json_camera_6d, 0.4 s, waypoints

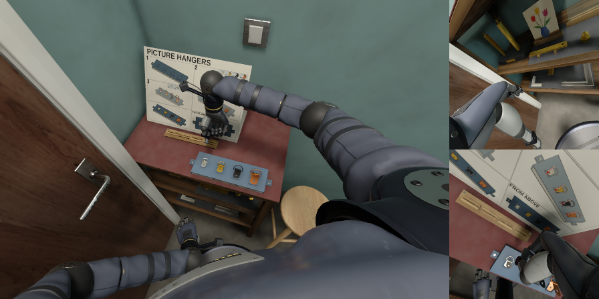R -61 -30 716, -22 95 24, 30 -17 94, 0, tips 30 50 87, 18 41 122, 6 44 74, -10 40 70, -23 39 63. L -130 365 828, 0 54 84, 37 78 -50, 96, tips 15 12 123, 21 -106 124, 4 -106 125, -13 -107 122, -28 -104 102. Base. Head -21 57. Camera 1535, 0 -54 -84
{"right": {"position": [-0.061, -0.030, 0.716], "rotation": [-0.928, -0.278, 0.248, 0.301, -0.166, 0.939], "gripper": 0.000, "thumb": [0.030, 0.050, 0.087], "index": [0.018, 0.041, 0.122], "middle": [0.006, 0.044, 0.074], "ring": [-0.010, 0.040, 0.070], "little": [-0.023, 0.039, 0.063]}, "left": {"position": [-0.130, 0.365, 0.828], "rotation": [0.930, -0.310, 0.197, 0.367, 0.783, -0.501], "gripper": 0.096, "thumb": [0.015, 0.012, 0.123], "index": [0.021, -0.106, 0.124], "middle": [0.004, -0.106, 0.125], "ring": [-0.013, -0.107, 0.122], "little": [-0.028, -0.104, 0.102]}, "base": [0.000, 0.000, 0.000], "head": [-0.375, 1.003]}

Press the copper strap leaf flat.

{"right": {"position": [-0.048, -0.026, 0.711], "rotation": [-0.967, -0.190, 0.171, 0.227, -0.330, 0.916], "gripper": 0.000, "thumb": [0.024, 0.044, 0.083], "index": [0.016, 0.050, 0.124], "middle": [0.006, 0.044, 0.074], "ring": [-0.010, 0.040, 0.066], "little": [-0.022, 0.039, 0.060]}, "left": {"position": [-0.130, 0.365, 0.828], "rotation": [0.930, -0.310, 0.197, 0.367, 0.783, -0.501], "gripper": 0.096, "thumb": [0.015, 0.012, 0.123], "index": [0.021, -0.106, 0.124], "middle": [0.004, -0.106, 0.125], "ring": [-0.013, -0.107, 0.122], "little": [-0.028, -0.104, 0.102]}, "base": [0.000, 0.000, 0.000], "head": [-0.374, 1.001]}
